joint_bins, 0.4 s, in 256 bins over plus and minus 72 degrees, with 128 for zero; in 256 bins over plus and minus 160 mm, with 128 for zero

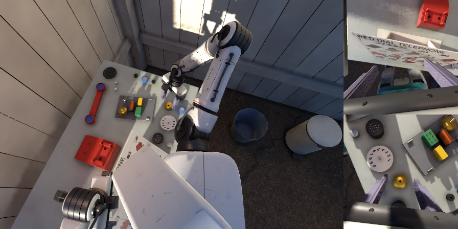R joints 42 127 -101 118 -52 28 96, 146 -512 62, 22 20 -96, 66 -75 0, 70. L joints 111 8 -82 106 -67 94 -80, 303 -32 318, 0 0 -100, 0 -100 0, 128. Torso joints 390. Base. Camera 103 -60 1058, 2 -36 -93, -100 -3 -1

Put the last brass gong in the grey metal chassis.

129 119 121 123 128 121 126 140 128 128 128 128 128 128 128 255 128 128 128 128
